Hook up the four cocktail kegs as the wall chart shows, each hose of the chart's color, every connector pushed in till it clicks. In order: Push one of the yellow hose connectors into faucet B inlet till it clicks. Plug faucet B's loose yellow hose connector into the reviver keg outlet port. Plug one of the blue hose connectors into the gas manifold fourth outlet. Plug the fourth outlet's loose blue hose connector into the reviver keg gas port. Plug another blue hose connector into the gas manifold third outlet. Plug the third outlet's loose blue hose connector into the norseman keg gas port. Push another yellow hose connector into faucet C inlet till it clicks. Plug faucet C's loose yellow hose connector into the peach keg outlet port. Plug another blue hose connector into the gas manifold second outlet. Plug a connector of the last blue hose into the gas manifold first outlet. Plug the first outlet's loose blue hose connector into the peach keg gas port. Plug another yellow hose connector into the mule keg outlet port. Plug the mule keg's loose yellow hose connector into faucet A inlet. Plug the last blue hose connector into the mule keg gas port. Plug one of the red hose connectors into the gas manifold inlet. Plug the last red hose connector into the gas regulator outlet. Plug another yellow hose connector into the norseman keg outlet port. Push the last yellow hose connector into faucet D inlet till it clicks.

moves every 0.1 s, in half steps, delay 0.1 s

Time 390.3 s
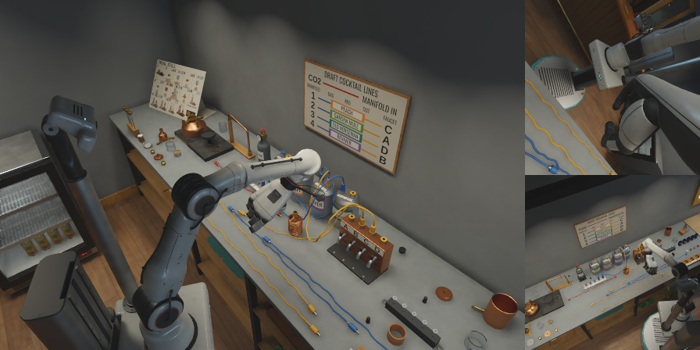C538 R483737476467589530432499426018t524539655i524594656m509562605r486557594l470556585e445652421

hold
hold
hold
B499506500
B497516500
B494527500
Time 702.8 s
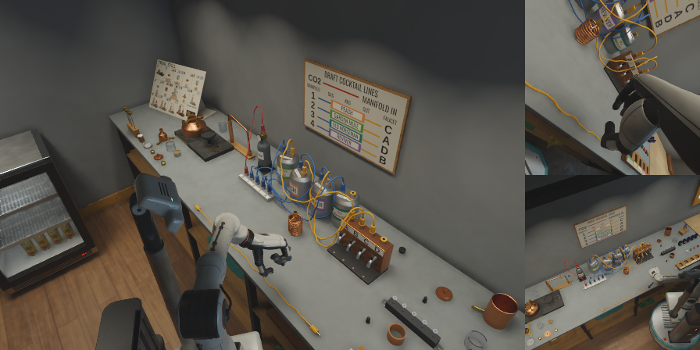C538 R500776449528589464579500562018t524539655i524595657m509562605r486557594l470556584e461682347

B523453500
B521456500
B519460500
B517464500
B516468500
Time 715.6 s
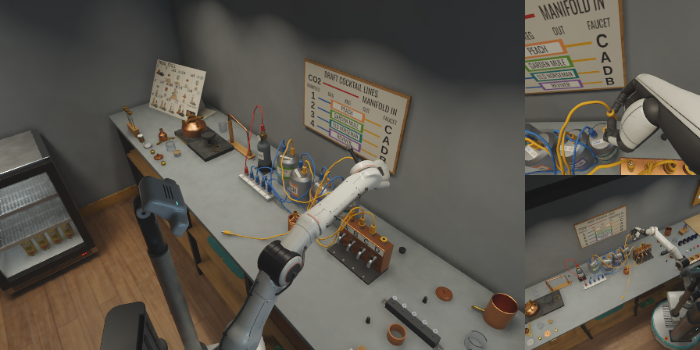C538 R585733532470574561590501543003t524549654i525583657m509564588r486561579l469559572e501703404

R525564503506490499500
R518564496504490500500
R515566492504490500500
R511558495504492502500
R506536495
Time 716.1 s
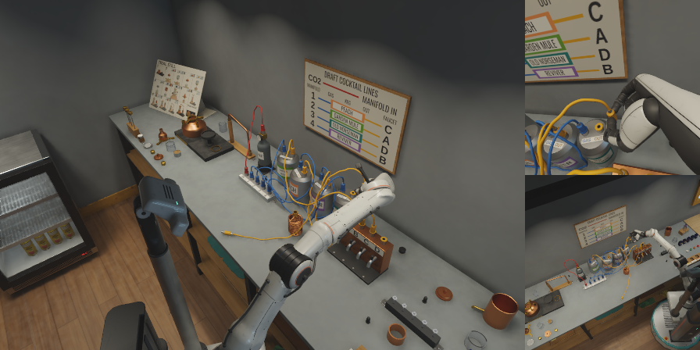C538 R590751533464572560586500551003t524549654i525583657m509564588r486561579l469559572e507709406

R502510496500500500500
hold
Rt503522488i504478487
Rt503518491i504482490m500501499r499501499l500501499
Rt502513494i501486493m500501498r499501498l500501498
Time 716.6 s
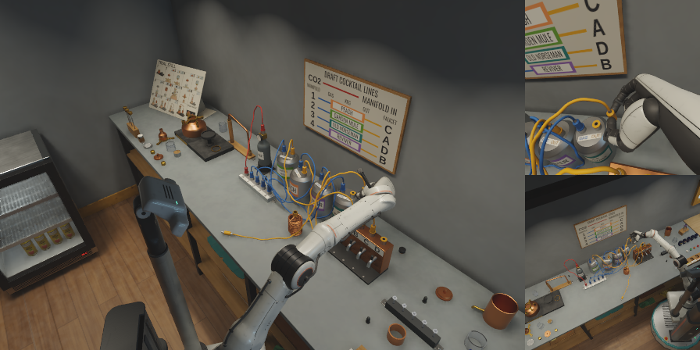C538 R590752532464572560586500551003t524550654i529583657m509564588r486562579l469560572e508709406

Rt502509496i498489494l500501499
Rm500499500r500500499l501500500
Rm500499502r500500501l501499501
hold
hold
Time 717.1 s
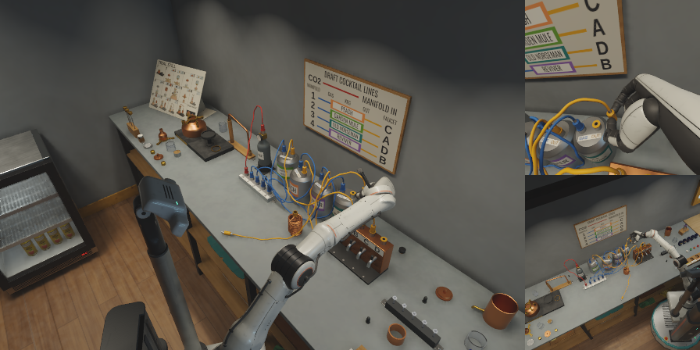C538 R590752532464572560586500551004t524549654i525583657m509564588r485562578l468560571e508709406

R482502520506492503500
R468506542513486507500
R465510548515486508500t502512495l501500501
R472508539513488507500t503515493i503486492r500499500
R477510529508492503500t503517492i503484491
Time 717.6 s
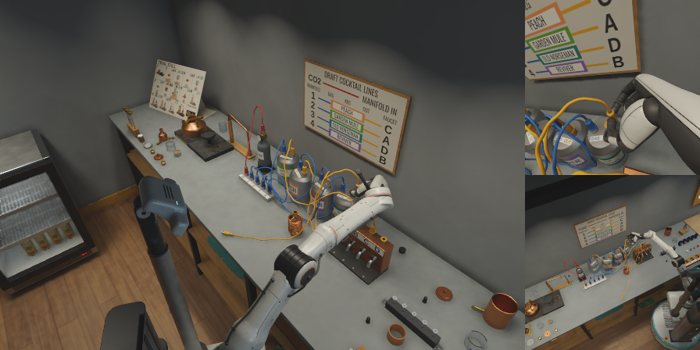C538 R583754542455565562580499559004t524549654i525583657m509564589r485562579l468559572e510715410

R482514520t504519490i504482489
R491508509502500502500t504522489i504479488
Rt504521489i504480488
Rt503516492i500484490m500501499r500501498l500501499
Rt503512495i500487493m500501498
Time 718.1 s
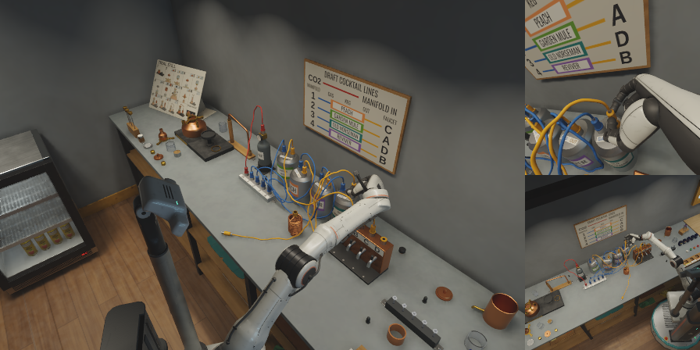C538 R581756545453563562580499561004t524549654i525583657m509564588r486561579l468560572e511717412

Rt502511495i502490494m500500499r500501499
hold
R498500496502500498500m500499501r500500501l501499501
R498504496
R498504496502500498500
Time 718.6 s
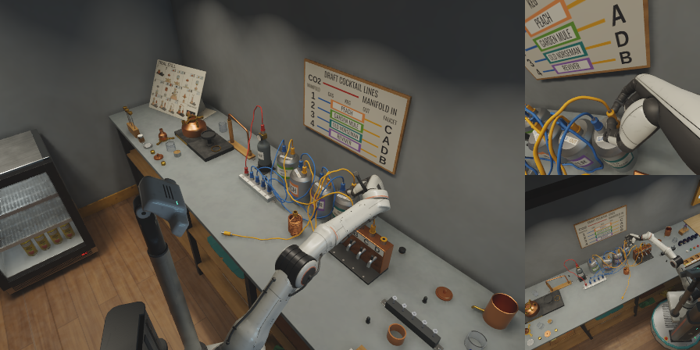C538 R581757545454563562580498561004t524549654i525583657m509564588r486562579l468560572e510716411

R498504498
R498504498
R498506498
hold
hold
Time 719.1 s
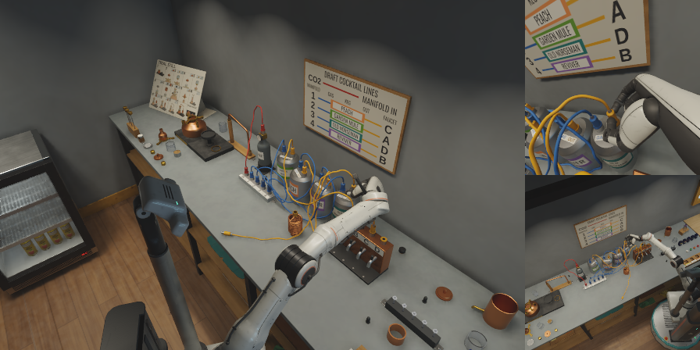C538 R581759545454563563580497561004t524549654i525583657m509564588r486562579l468559572e510716411

hold
R500502496
R500504496
R498504498
Rt502513494i503487494m500500501
Rt502516493i503485493
Rt502518491i503483491
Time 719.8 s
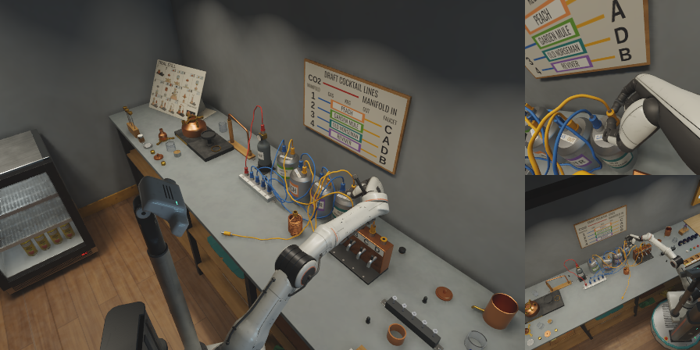C538 R581759545454563563580497560003t525549654i526583656m509564588r486562579l468559572e510716411

R498502498t502520490i503481489
Rt503523488i504478487
R498506498t504530483i506472482
R498514498t504531482i506471481
R498518498t504532481i507470480
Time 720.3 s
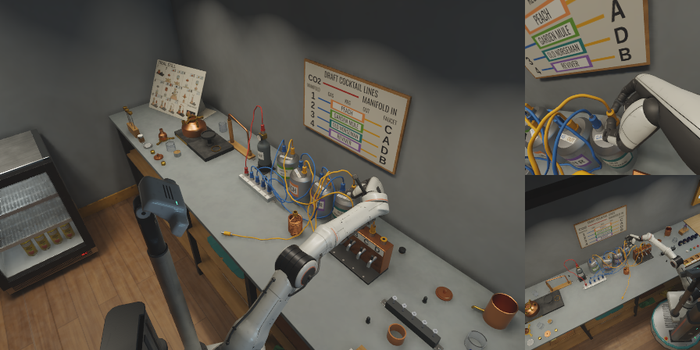C538 R581759545455563563580497560003t525549654i526583656m509564589r486562579l468559572e510716411

hold
R496510498
hold
hold
R496508498498500500500
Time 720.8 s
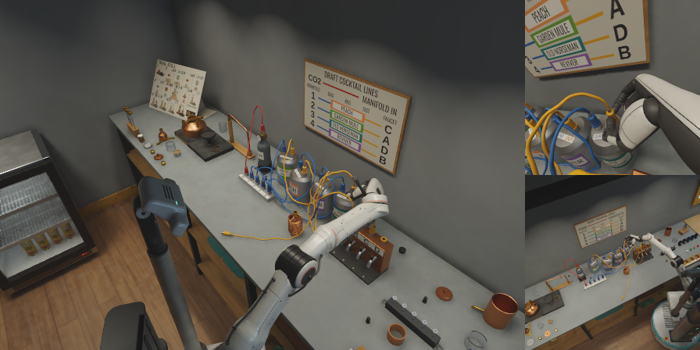C538 R581761545455563563580497560003t526549654i525583656m509564589r486562579l468559572e510716411

R496506498t503531482i506471482
R496504498t502529484i506473484
R498502498t502528484i505474484
R498504498t502527485i505474485
R498506498t502526485i505475485
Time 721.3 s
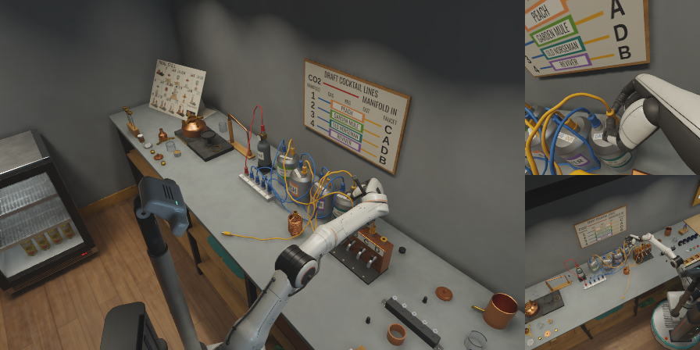C538 R581761545455564563580497560003t526549655i526583657m509564589r486562579l468559572e510716411

R498506498
hold
Rt502526486i505476486
hold
Rt501516492i503485492
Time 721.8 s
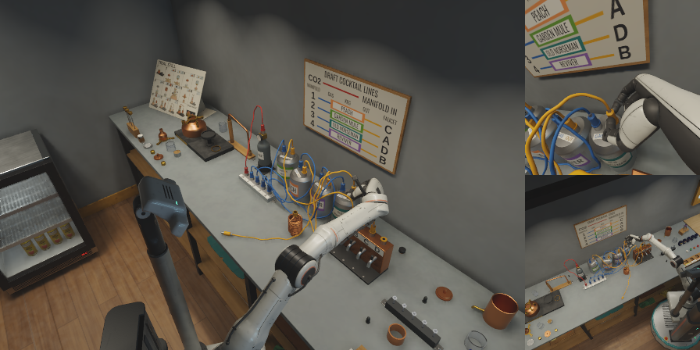C538 R581761545455563563580497560003t526549655i525583657m509564589r486562579l468559572e510716411

R498500496t500503499i501497499
R498496496500500500500t500499500i500501500
R498496496502500498500t500498500i500502500
R496494498504500496500t500498500i500502500
R496490500t500497500i500502500
R496490500t500496500i500505500m500499505r500498503l501498503
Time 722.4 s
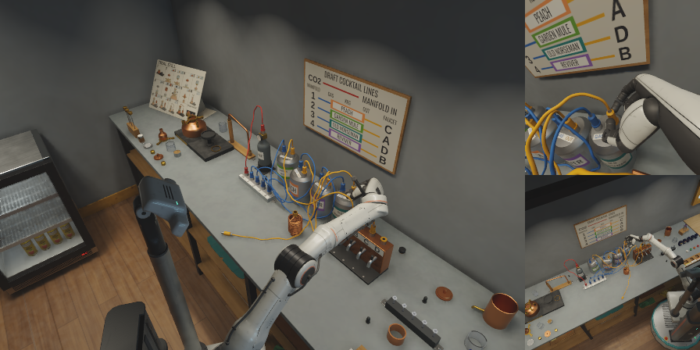C538 R581760545456563564580495560008t525546655i526586657m509564589r486562579l468559572e510715411

R498492500t499498500m500499508r500498505l501498504
R498494502i499502500m500499508r500497509l501497508
Rm500500509r500499506l500500505
R498496498m500499508r500500505l501499503
Rm500499505r500500503l501500502
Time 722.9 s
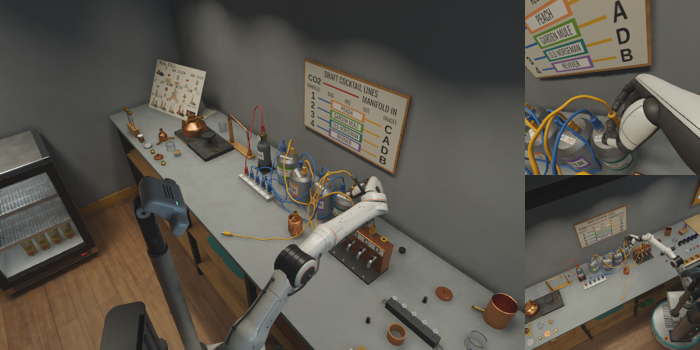C538 R581759546456564563580495560011t525544655i525590657m509562602r486559588l469557580e510716411

Rm500500503r500500503l501500502
Rt500505500i501495500r500498504l501499504
Ri501494500
Rt500501500i501494500
Rt500497499i500497499
Rt501508496i502490495m500500499r500500499l500501499
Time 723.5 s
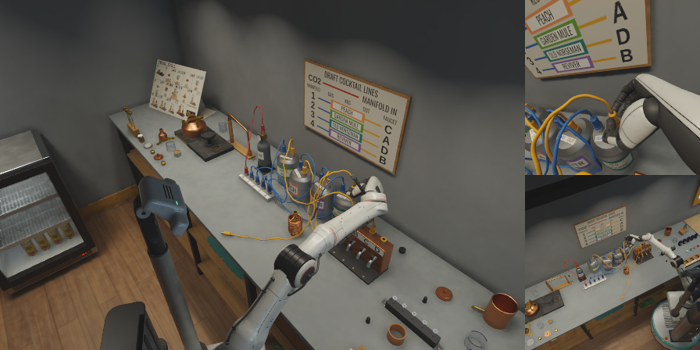C538 R581759546456563563580495560006t525546655i526584658m509562605r486557594l470555584e510715411

Rt503522490i504480488m500500496r500500496l500501497
R498496498t504532483i506472481m500500495l501501496
Rm500500495r500500496l501501496
Rt504532483i504472481m500500496r500500496l501501496
Rm500500496r500500496l501501497
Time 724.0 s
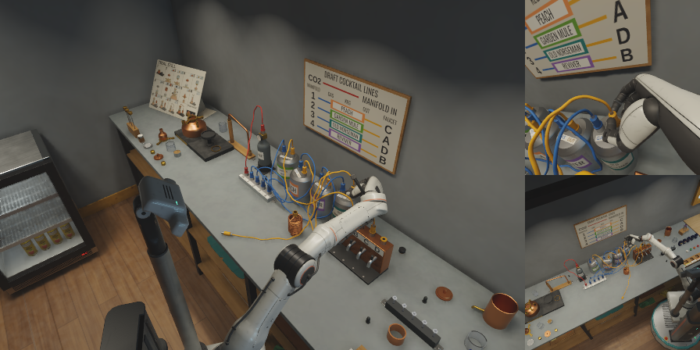C538 R581759546456563563580495560002t525548654i526581656m509562599r486557589l470557579e510716412

Rt504529484i505474483m500500496r500501496l500501497
Rt503526487i504476486m500500496r500501496l500501497
Rt504529484i505474483m500500496r499501496l500501497
Rt504532482i505471481m500500496r499501496l500501497
R500500498m500501496
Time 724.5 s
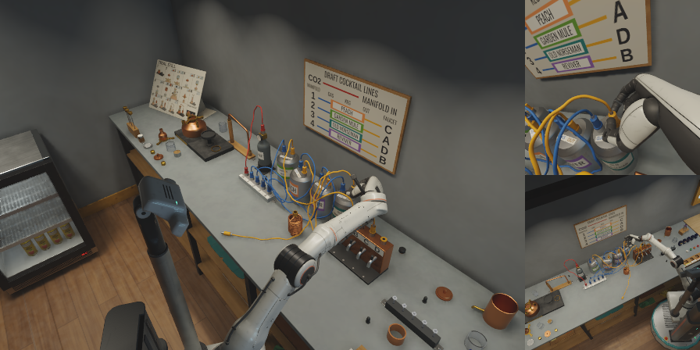C538 R581759546456563563580495560002t525548654i527581656m509562592r486558582l470558574e510715411

R498510496r500502498l500501499
R498522496m500502498
R498534498
R496544498r499502499
R494552497
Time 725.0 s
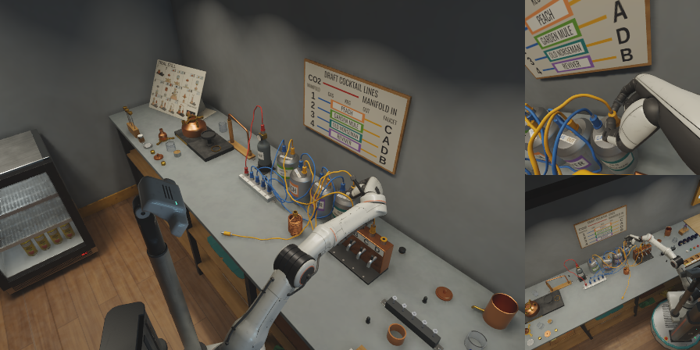C538 R581760546456563564580494560003t527549654i527581656m509564588r486560580l469560572e509715411

R494552497
R492546497
hold
R496544498
R498536500
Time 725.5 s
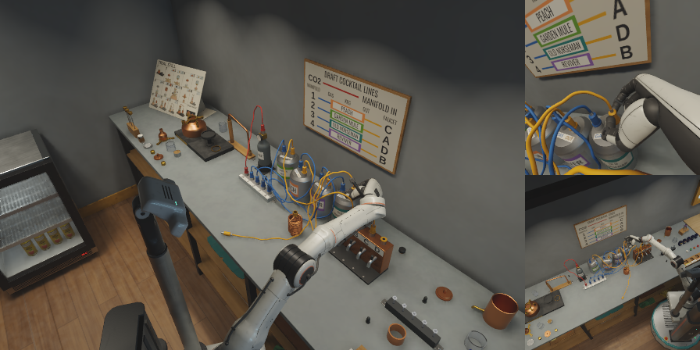C538 R581762546457563564580493560002t528550652i527583656m509564588r485561579l469560572e509715411

R500514498
R500500498
R500498498
hold
hold
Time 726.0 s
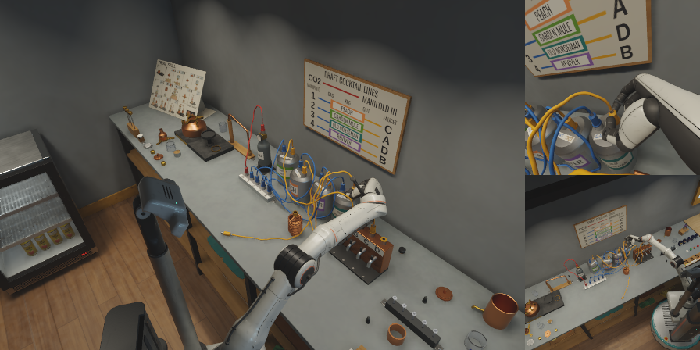C538 R581761546456564563580495560002t527550653i526582656m509564588r485561579l469560572e510716412

R498498496t501519491i503481489
R498496496t500503499i500496499
Rt500499500i501500500
Rt500499500i500501500
R499498494t500499499i500501499
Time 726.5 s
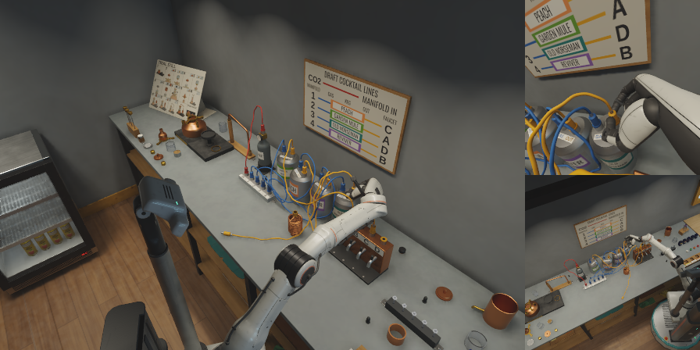C538 R581761545456563564580495560006t527548654i526584657m509564588r485561579l469560572e510715411

R503496490t500498499i499501499
R512492479t499492501i499507499m500499505r500498503l501498503
R520486466t498491501i498511499m500497510r500499505l500498504
R532484448t498494501i499508500m500497511r501496507l501497508
R537484437i499503500m500500509r500498508l500499505
